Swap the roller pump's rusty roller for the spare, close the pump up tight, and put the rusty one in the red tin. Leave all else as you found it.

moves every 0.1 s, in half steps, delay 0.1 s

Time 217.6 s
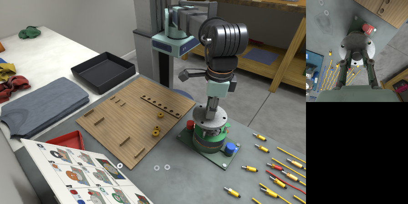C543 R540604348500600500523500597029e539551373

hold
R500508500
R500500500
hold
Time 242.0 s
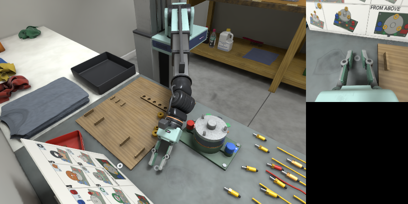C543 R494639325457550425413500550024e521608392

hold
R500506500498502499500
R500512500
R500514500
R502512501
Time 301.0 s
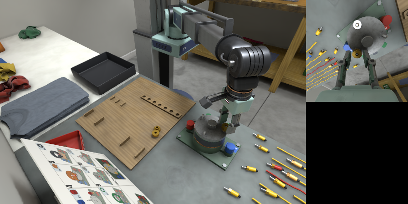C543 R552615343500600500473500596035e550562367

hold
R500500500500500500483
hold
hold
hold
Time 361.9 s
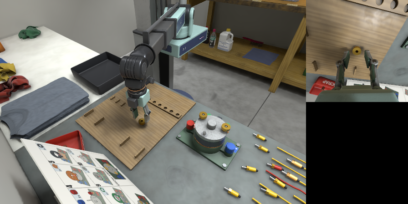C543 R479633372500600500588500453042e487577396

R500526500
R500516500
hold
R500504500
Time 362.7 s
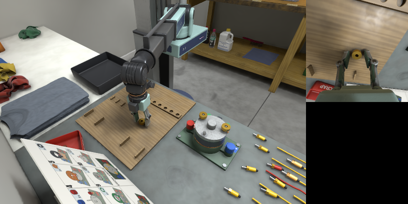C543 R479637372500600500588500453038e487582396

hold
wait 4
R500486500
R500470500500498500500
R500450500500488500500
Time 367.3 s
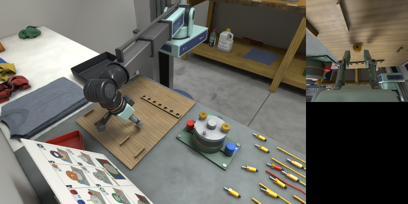C543 R474631366532591528433501575039e466581374

R499528502505498498500
R499522502
R500518500
R500512500
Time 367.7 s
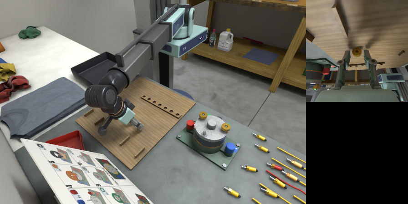C543 R474636367533590530433500574039e465586373

R500508500
hold
R500502500500500500485
R500500500
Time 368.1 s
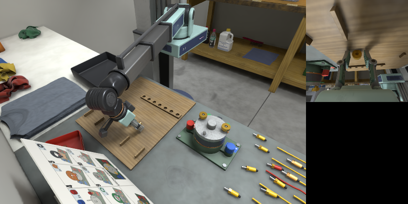C543 R474638367533590530433499574039e465587372

hold
hold
hold
R500500500500500500494
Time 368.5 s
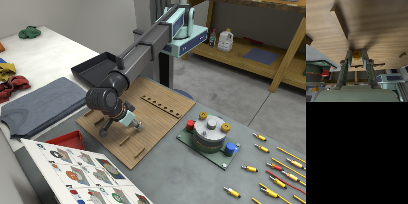C543 R474638367533590530433499574027e465587372

hold
hold
R500490500496500505500
R500482500490500513500
R501478503479500524500
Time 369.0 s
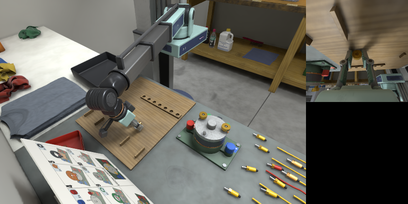C543 R474638367532590530433499574027e465587373

R503482503470500535500
R505488504463498540500
R505490504459498543500
R505492504459498545500
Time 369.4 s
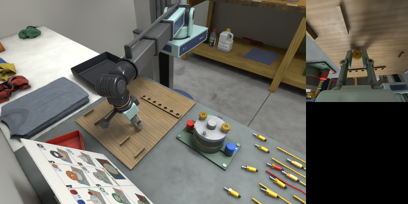C543 R475634367516597516433499574027e474581381

R505494504459500545500
R503496503459500545500
R503496503459500545500
R503498503459500543500
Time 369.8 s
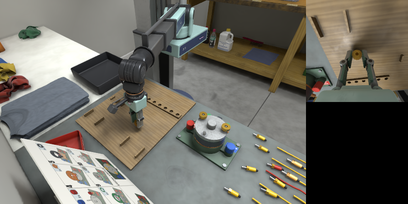C543 R475633368490599493433499574027e488579395

R505498504459500543500
R505502504459500543500
R505502504459500545500
R503502503459500545500
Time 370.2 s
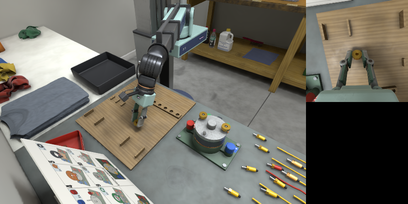C543 R476634368463587468433499574027e504586412

R503502503460498546500
R504506502460498546500
R504508502461498544500
R504512502464498537500
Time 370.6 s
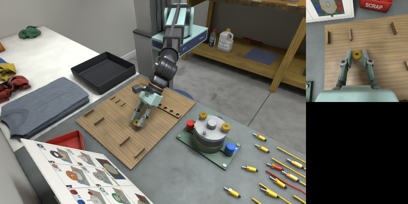C543 R476634369445568452433499574027e512595421

R504514502471498531500
R502514501480500520500
R502514501
R500510500
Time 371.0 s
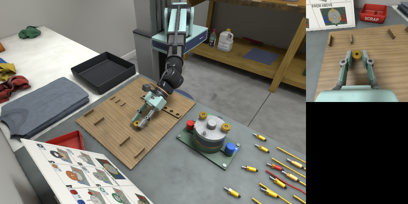C543 R477636369434547441433499574027e518607427

R500508500500500500515
hold
hold
hold
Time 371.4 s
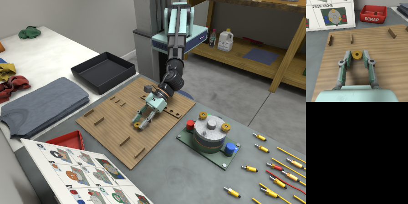C543 R477638369434545440433499574042e518609427

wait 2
R498492499507502490500
R498486499514504478500
R498482499522506464500
R498484499526508455500
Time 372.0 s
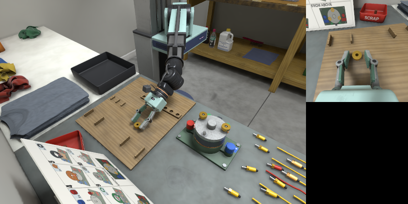C543 R476637369435550442433500575042e517606426

R501486498530508450500
R499488497533510449500
R499490497533510449500
R499492497535512450500
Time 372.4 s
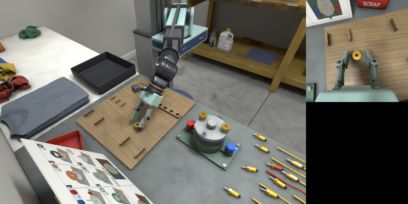C543 R476634369452577458439505579042e507589416

R499492497535512450500
R499492497537512451500
R497492497537514451500
R497494497538514453500
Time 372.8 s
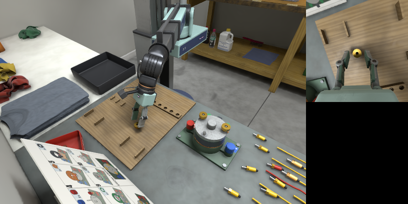C543 R476633368471593475445506583042e499582407

R495494496535514459500
R497496497531512463500
R496496498521508476500
hold
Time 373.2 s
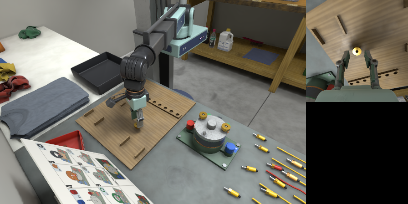C543 R475632368495600496453501588042e486577394

R500500500
R502500501501500498500
hold
R500500500
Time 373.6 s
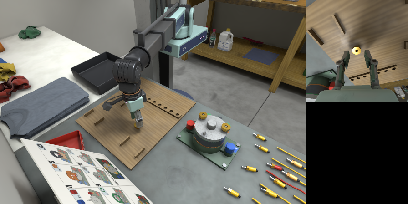C543 R475632368500600501454499589042e483577391

hold
R498506499
R499518497
R497526497
R499530497
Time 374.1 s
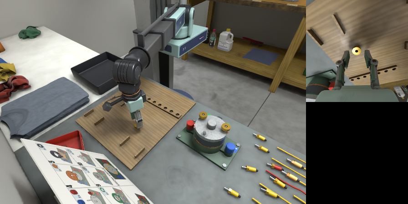C543 R475633368501600501454499589042e483578391

R498524499
R500516500
R500508500
R500504500
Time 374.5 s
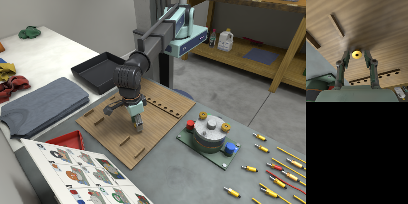C543 R475637367501600501454499589042e483581390

R500502500500500500476
hold
hold
hold
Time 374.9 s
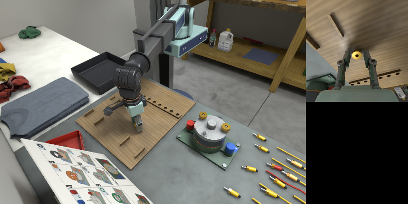C543 R475637367501600501454499589029e483582390

hold
hold
R500486500
R500470500500500500490
R500444500
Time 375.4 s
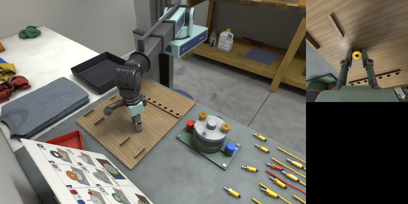C543 R475636367501600501454499589026e483582390

R503424499500502500500
R514396493500504500500
R530378487500506500500
R558378473500506500500
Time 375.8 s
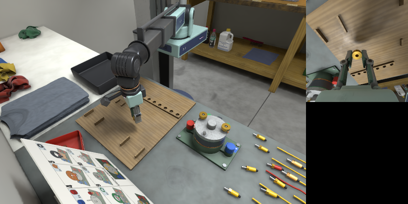C543 R476623367501600501456500590026e483572390

R586394459500506500500
R613426447500506500500
R629456438500506500500
R637480435500506500500
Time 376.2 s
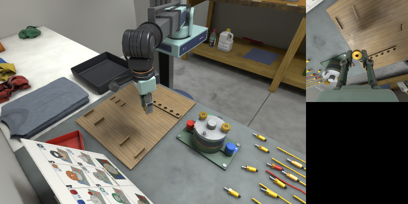C543 R490606360500600501459499591026e494556384

R641492433500506500500
R641498433500506500500
R640502434
R635508436498504499500
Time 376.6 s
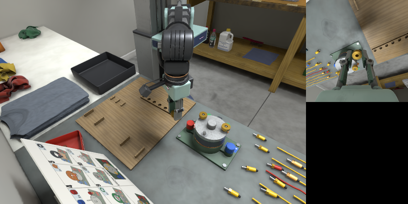C543 R514605349500600501462499592026e514553374

R621514442498506499500
R587524460
R550530476
R521526492
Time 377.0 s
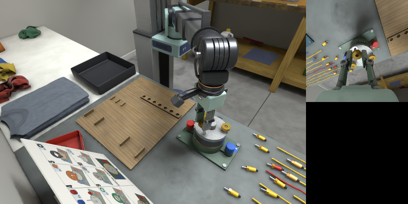C543 R533607340500600501465499593026e532555364

hold
hold
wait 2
R498506499
R498510499
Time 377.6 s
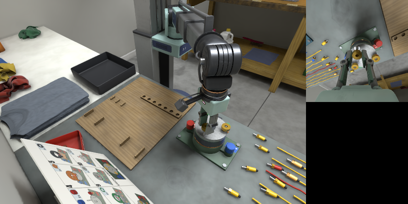C543 R534610339500600500465500594026e534558363

R498516499
R498518499
R500520500
R500522500500508500500
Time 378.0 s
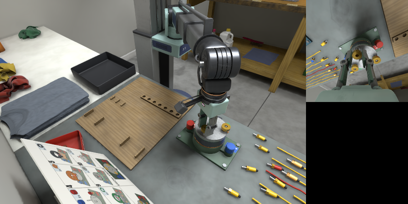C543 R534612339500600500465500594026e534560363

R500516500500544500500
R500508500500586500500
R500504500499620502500
R500504500499634502500
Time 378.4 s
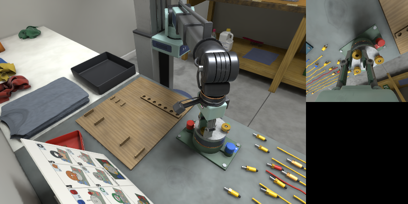C543 R534615339500600500484500599026e534562363

R500504500499638502500
R498504499500638500500
R498504499500638500500
R498504499500638500500
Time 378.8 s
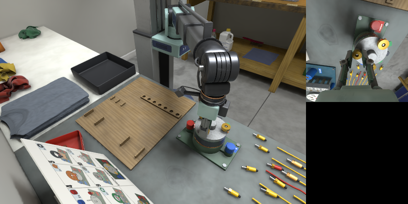C543 R534615339500600500557500582026e534562364

R499504497500638500500
R499504497499638502500
R499502497499638502500
R499502497499638502500
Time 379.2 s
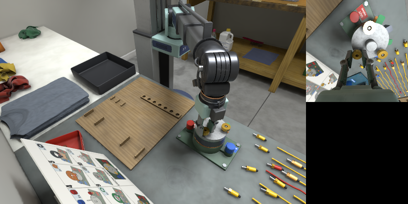C543 R534615339500600500600500507026e534562364

R498502499500638500500
R498502499499638502500
R498502499499638502500
R498502499499632502510
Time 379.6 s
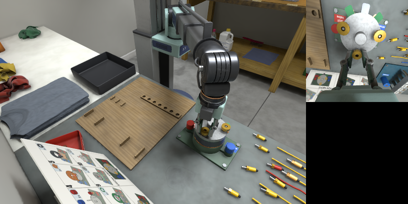C543 R534615339500600500582500442026e534562364

R498502499500594500509
R498502499502552501500
R498502499
hold
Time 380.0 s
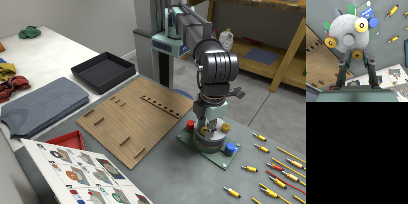C543 R534615339500600500535500406035e534562364

R500496500
R500492500500492500500
R500490500500454500500
R500492500500410500500
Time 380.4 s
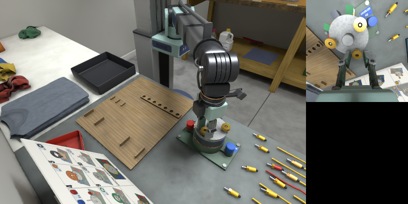C543 R534615339500600501534501406035e534562363

R500494500500376500500
R500494500500362500500
R500494500501358498500
R500494500501356498500
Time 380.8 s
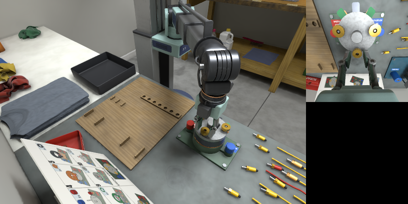C543 R534613339500600501581501441035e534560363

R500496500501356498500
R500498500500358500500
R500498500500358500500
R500500500500358500500
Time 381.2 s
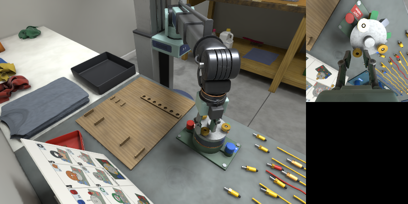C543 R534613339500600501598500519035e534560363

R500500500501356498500
R500500500501356498500
R500500500501356498500
R500500500500358500500
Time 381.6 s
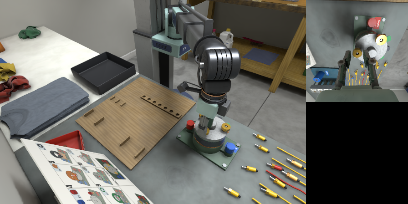C543 R534613339500600501543499590035e534560363

R500502500500358500500
R500504500500358500500
R500506500501356498500
R500506500501356498500
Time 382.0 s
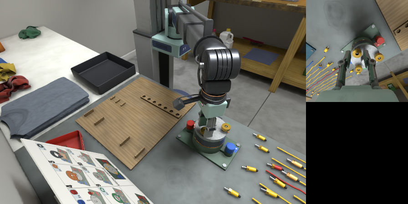C543 R534613339500600501473499596035e534560363

R500506500501356498500
R500506500498364499500
R500504500498402499500
R500504500
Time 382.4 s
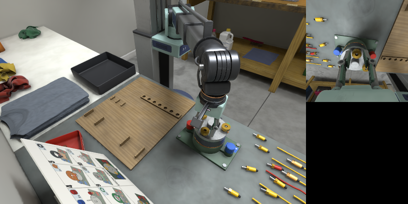C543 R534614339500600501411500546035e534561363

R500502500500482500500
hold
hold
R500500500500500500483
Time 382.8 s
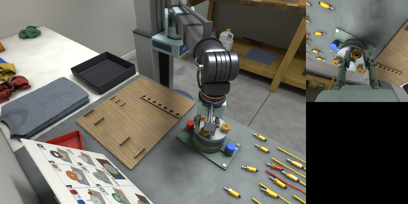C543 R534614339500600500403500524035e534561364

hold
hold
hold
hold
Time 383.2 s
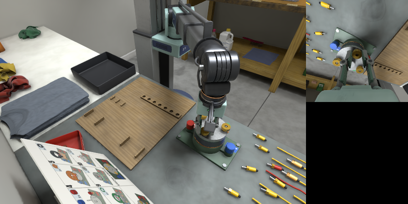C543 R534614339500600500403500524027e534561363

hold
R498500499500546500500
R498500499500592500500
R498500499500628500500
R498500499500640500500
